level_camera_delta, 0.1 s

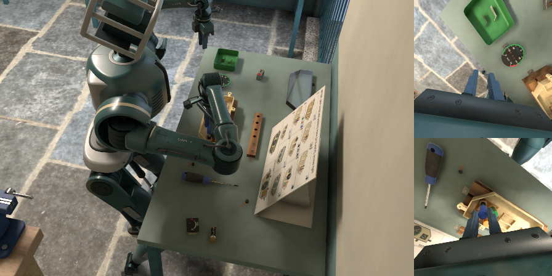R 41 1144 1107, 0 100 0, -54 1 84, 20. L 13 1106 1560, 1 100 0, 44 -1 -90, 22. Base. Camera 1256, 2 74 68, 100 -3 0

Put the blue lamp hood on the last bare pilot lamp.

R500503500500500500495 L500500500 B500500500
